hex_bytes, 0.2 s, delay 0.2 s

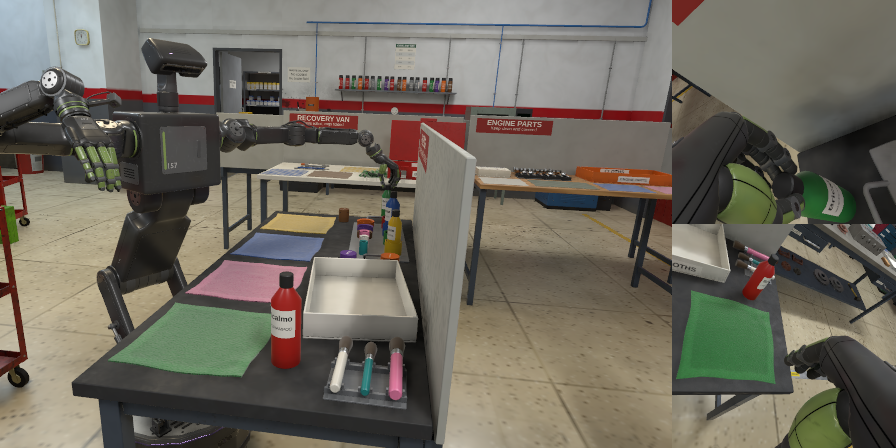R -499 177 966, 0 100 0, 78 0 -62, 96, tips 15 -12 123, 21 106 124, 4 106 125, -13 107 122, -28 104 102. L 234 324 1894, 1 100 0, -100 1 -9, 18, tips 15 -29 124, 21 -61 125, 3 -63 125, -12 -57 121, -27 -59 109. Base. Camera 481, 1 25 97, 100 -4 0

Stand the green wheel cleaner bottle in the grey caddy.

7FC7FF8018008008000008008008008008008008008008008008008008008008007FC8086C3800800800F788007D97F47FB81A7F580680E7FE800800800800800800800800800
